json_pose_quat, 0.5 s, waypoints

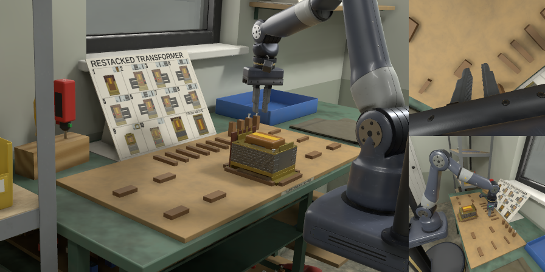R 502 -147 1017, -1 2 -100, 54 84 1, 19. Base. Camera -356 1169 1375, 60 -75 -28, -77 -64 6
{"arm": {"position": [0.502, -0.147, 1.017], "rotation": [0.007, -0.284, -0.959, -0.008], "gripper": 0.019}, "base": [0.000, 0.000, 0.000]}

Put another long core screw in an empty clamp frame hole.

{"arm": {"position": [0.618, -0.263, 0.983], "rotation": [0.000, -0.030, -1.000, -0.004]}}
